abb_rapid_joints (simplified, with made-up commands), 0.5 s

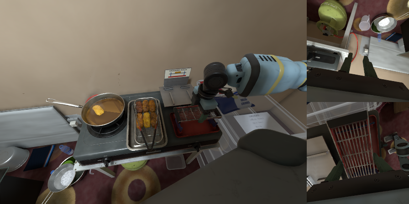R joints 131 72 -106 123 84 -79 -24, 433 -348 714, 0 -1 -100, -96 27 0, 82. L joints 46 87 -75 135 -31 -43 -79, 350 344 591, 70 -15 -69, 20 98 0, 32. Torso joints 248. Base. Head -24 49. Camera 233 -32 1144, 60 -27 -75, -41 -91 0
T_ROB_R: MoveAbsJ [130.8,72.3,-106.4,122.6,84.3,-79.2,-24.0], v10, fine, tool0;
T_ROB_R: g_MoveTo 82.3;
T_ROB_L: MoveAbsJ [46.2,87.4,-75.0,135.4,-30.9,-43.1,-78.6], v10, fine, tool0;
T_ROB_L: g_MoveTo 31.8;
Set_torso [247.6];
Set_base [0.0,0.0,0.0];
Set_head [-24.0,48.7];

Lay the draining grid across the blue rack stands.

T_ROB_R: MoveAbsJ [127.3,72.1,-107.6,123.6,80.8,-76.2,-22.1], v60, fine, tool0;
T_ROB_R: g_MoveTo 72.5;
Set_base [0.0,0.2,0.0];
